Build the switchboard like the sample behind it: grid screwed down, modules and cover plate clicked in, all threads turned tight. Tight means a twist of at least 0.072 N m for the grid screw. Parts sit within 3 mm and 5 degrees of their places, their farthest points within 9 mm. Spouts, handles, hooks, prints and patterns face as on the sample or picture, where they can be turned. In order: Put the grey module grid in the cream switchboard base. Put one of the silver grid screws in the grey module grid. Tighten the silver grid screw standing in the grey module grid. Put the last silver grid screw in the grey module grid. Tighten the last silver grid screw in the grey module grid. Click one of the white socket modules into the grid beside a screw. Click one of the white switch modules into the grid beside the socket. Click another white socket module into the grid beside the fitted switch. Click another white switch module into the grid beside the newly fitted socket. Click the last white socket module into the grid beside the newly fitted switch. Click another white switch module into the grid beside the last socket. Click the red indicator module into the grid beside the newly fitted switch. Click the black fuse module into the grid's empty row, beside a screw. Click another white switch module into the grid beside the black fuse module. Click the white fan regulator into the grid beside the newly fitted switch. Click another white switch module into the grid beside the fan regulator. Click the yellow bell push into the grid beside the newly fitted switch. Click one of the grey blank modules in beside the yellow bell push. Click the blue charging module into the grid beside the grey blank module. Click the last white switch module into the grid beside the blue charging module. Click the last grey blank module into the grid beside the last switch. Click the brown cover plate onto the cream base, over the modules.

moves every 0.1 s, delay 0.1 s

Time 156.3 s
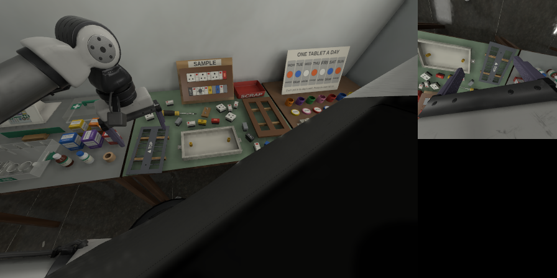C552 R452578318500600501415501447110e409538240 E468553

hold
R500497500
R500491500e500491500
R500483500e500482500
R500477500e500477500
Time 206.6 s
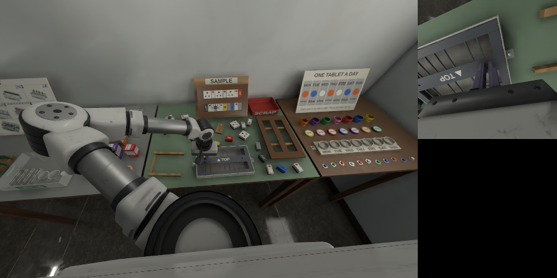C552 R495653339500600500401500512007e425552299 E496553

R500500501500544500507
R500500501500529500500
R500500501500515500500
hold
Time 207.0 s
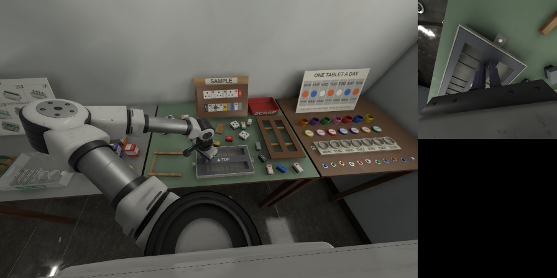C552 R495653339500600500429500570017e426551300 E496553

hold
R500500499500500500500
hold
hold
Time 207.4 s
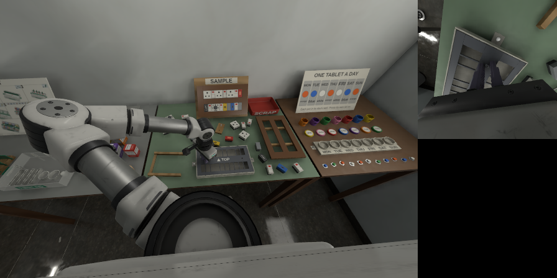C552 R495653339500600500432500573014e426550300 E496553

hold
R500500500500490500500e498504499
R500500500500479500500
R500500500500463500500
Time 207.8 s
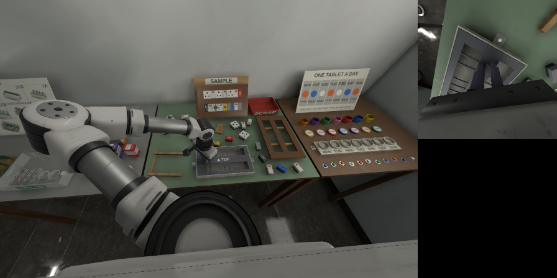C552 R495653338500600500425500566014e426551300 E496553

R500500501501448500500
R500500500501441501500
R500500500500440500500
R500500500500441500500
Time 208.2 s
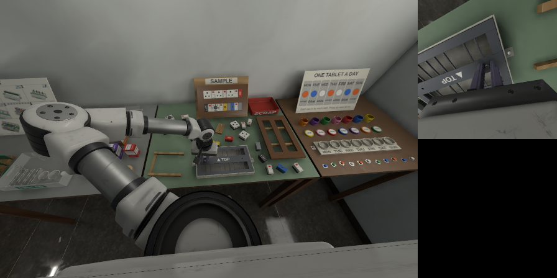C552 R495653339500600500401500485014e425552299 E496553

R500500500500440500500
R501500500500440501500
R500500500500440501500
R500500500500440500500
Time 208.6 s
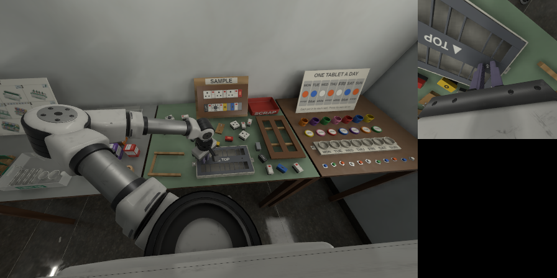C552 R495653339500600500440500420014e425553299 E496553

R500500500501440500500
R500500500501440500500
R500500500500440500500e497507498
R500500500500440501500
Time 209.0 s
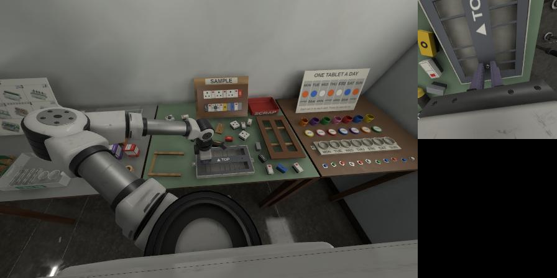C552 R495653339500600500525500403014e424555299 E496553

R500500500500440501500
R500500500501441500500
R500500500501440500500
R500500500500440500500
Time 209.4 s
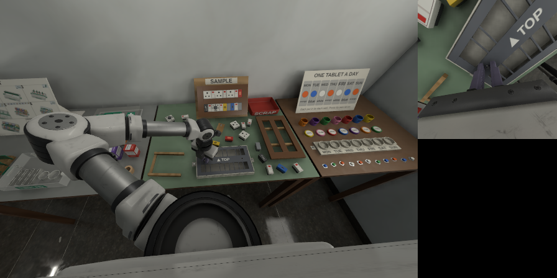C552 R495653339500600500591500458014e423557298 E496553

R500500500500440501500
R500500500500440501500
R501500500500440500500
R500500500500440500500
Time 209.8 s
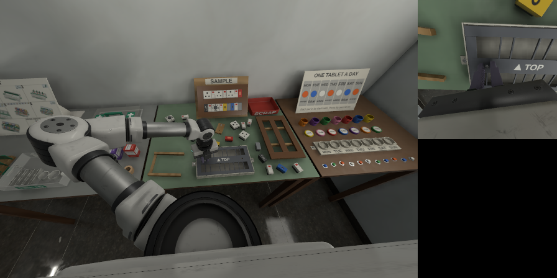C552 R495653339500600500590500544014e422560298 E496553

R500500500500440501486
R500500500500441501500
R500500500501443501500e496510497
R500500500501455500500
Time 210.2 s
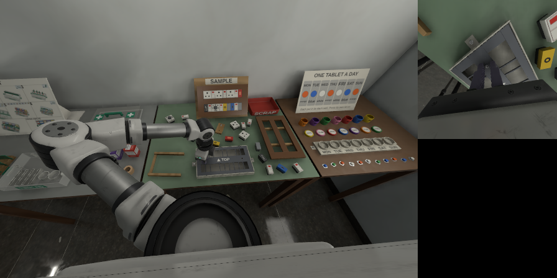C552 R495653339500600500523500597014e421562297 E496553

R500500501500472500500
R500500501500495500500
R500500501500515500500
R500500501500534500500
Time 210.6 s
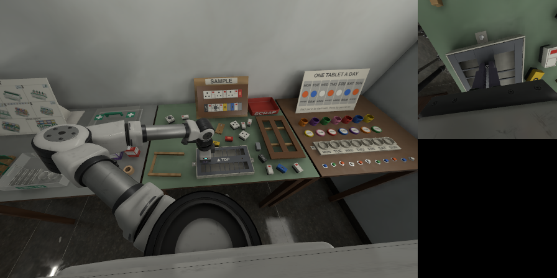C552 R495653338500600500494500600008e421565296 E496553

R500500501500548499500
R500500501500556499500
R500500501500557499500
R500500501500557500500
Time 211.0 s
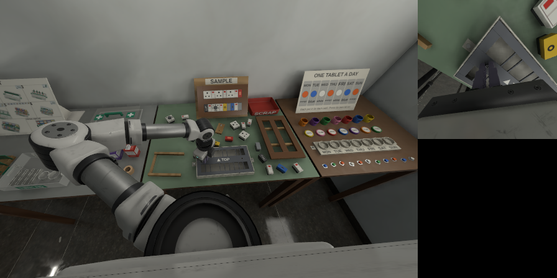C552 R495653338500600500560500580008e421562297 E496553

R500500501500557500500
R500500501500557499500
R500500501500557499500
R500500501500557499500
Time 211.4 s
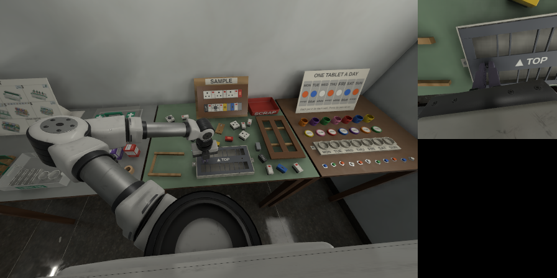C552 R495653338500600500600500499008e422559298 E496553

R501500501500557499500
R501500501500557499500
R501500501500558499500
R500500501500558499500
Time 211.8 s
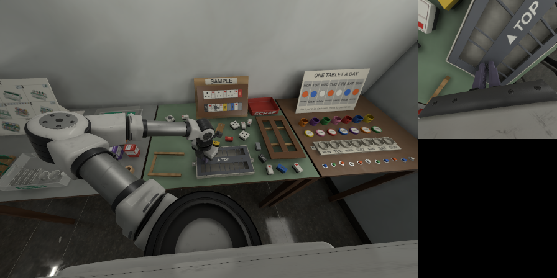C552 R495653338500600500574500433008e423557298 E496553

R500500501500557499500
R501500501500557499500
R501500501500557499500
R501500501500557499500
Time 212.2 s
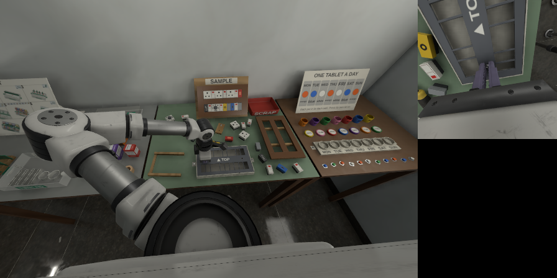C552 R495654339500600500499500400008e424555299 E496553

R501500501500557499500
R501500501500557500500
R500500501500557500500e501499501
R500500501500557499500
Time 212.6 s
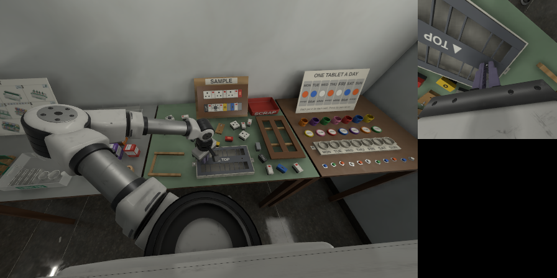C552 R495654339500600500426500433008e425553299 E496553

R501500500499558499500
R501500500500557500500
R500500500500554500500
R500500500500542500500
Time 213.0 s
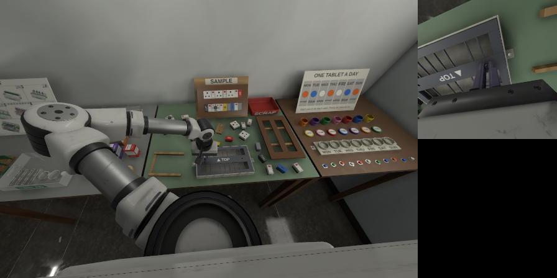C552 R495654339500600500401500510007e425552300 E496553

R500500500500528500500
R500500500500516500500
R500500500500509500500
R500500500500505500500
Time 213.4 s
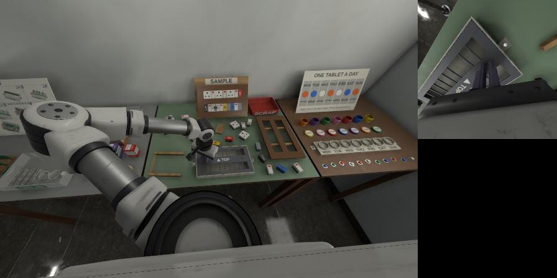C552 R495654339500600500411500546007e426552300 E496553

R500500500500503500500
hold
hold
R500500500500503500500
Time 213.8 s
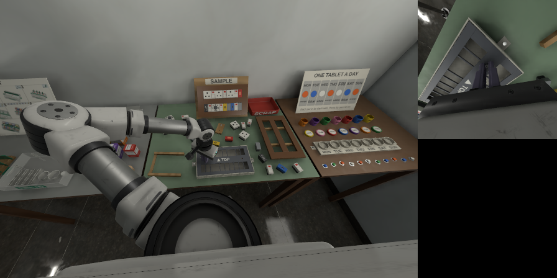C552 R495654339500600500413500550007e426552300 E496553

R500500500500506500500
R500500500500507500500
R500500500500506500500
R500500500500504500500
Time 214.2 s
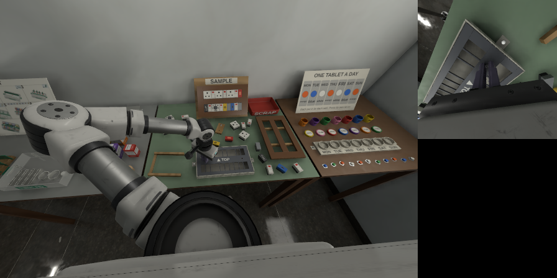C552 R495654339500600500418500557007e426551300 E496553

hold
hold
R500500500500501500510
R500500500500501500509
hold
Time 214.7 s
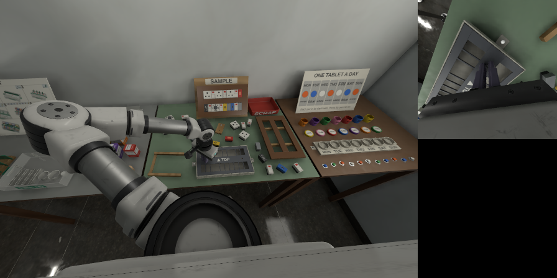C552 R495654339500600500419500558008e426551300 E496553

hold
R500499500
R500493500
R500486500500499500500
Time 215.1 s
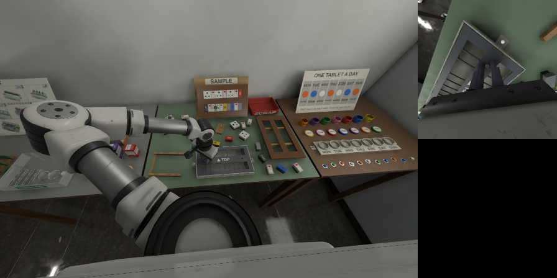C552 R495653339500600500419500558016e426551299 E496553

R500479501500498500500e496495491
R502476504499495500506e493506492
R505484514500483500500e500508503
R509495526500470500500e508506516
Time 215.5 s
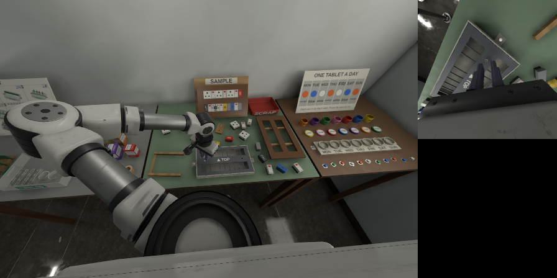C552 R495644340500600500415500553016e424551298 E496553

R514500537500458501500
R517501544500449501500
R518501547501444500500
R518502548501442500500
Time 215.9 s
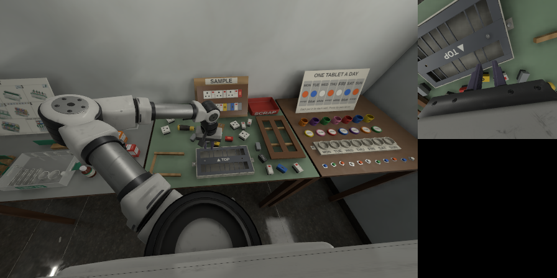C552 R500644354500600499400500500022e431552307 E496553

R518502548501442501500
R518501548501443501500
R518501548501443500500
R518501548501443500500
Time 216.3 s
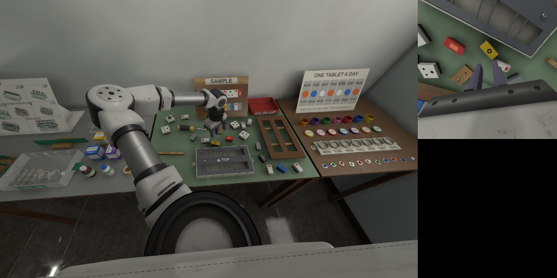C552 R508644375500600499435499424022e443555320 E496553

R517501547501444501500
R517502545501447501500
R513506536502457500500
R509509525502470500500
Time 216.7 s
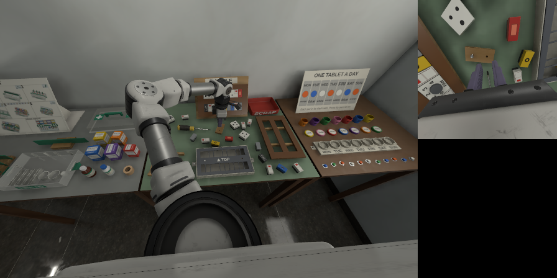C552 R516645395500600499512499401022e458559331 E496553

R504509514501484500500
R501507505500494500500
R500503501
R500500500501500500500
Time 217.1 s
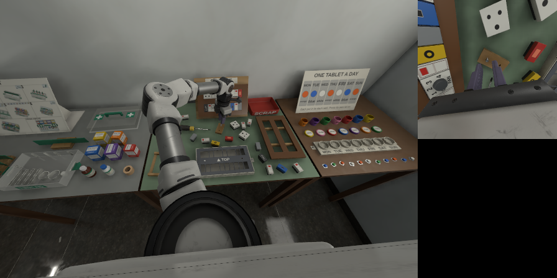C552 R518649402500600499540499409022e464563335 E496553

R500500500
hold
hold
R500504500
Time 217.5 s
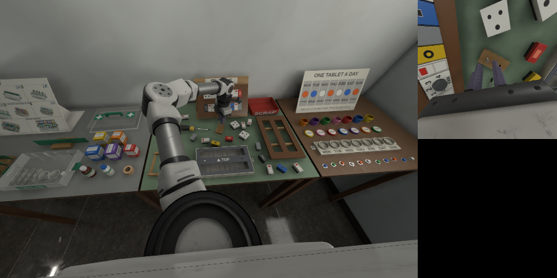C552 R518649402500600500540500409022e464562335 E496553

R500509500
R500515500
R500517500
R500513500
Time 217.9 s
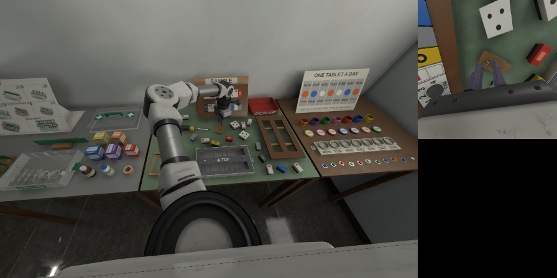C552 R518654402500600500540500408022e465566335 E496553

R500505500500500500478
hold
R501500500
hold
